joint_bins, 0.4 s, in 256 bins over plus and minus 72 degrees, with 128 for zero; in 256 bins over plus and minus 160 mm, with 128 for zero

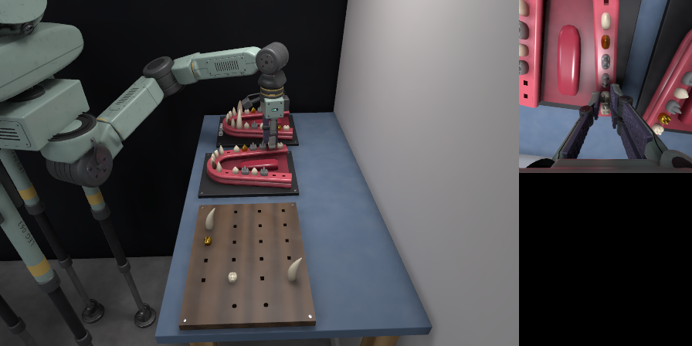R joints -78 105 76 92 74 103 144, 674 252 56, 0 -1 -100, -31 95 -1, 15. Torso joints 570. Camera 770 -622 584, -12 80 -59, 99 14 -1

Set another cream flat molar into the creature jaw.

127 127 129 130 129 127 128 0 128
